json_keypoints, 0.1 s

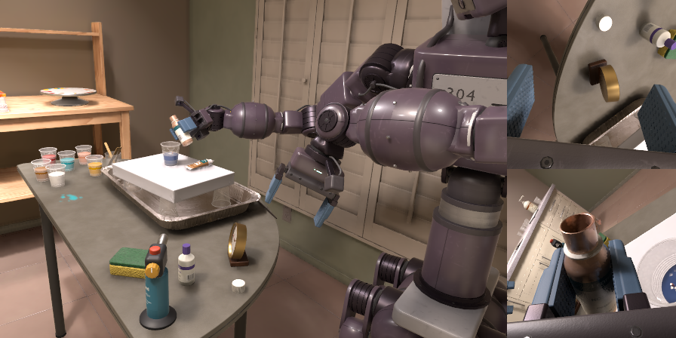R 375 -741 965, 98 17 -7, 8 -76 -65, 32. L 538 -215 930, 26 -29 -92, 52 -76 39, 94. Camera 1125 151 1222, -74 -60 -31, -64 77 5
{"right": {"points": [257.2, -761.1, 973.8, 373.0, -721.4, 982.1, 377.3, -760.7, 948.7]}, "left": {"points": [507.1, -179.3, 1040.6, 568.1, -257.8, 952.4, 508.3, -171.5, 908.0]}}

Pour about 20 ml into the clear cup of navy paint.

{"right": {"points": [248.6, -781.5, 985.9, 364.4, -743.8, 988.9, 369.0, -779.8, 967.3]}, "left": {"points": [507.2, -179.3, 1040.5, 568.2, -257.7, 952.3, 508.3, -171.5, 907.9]}}
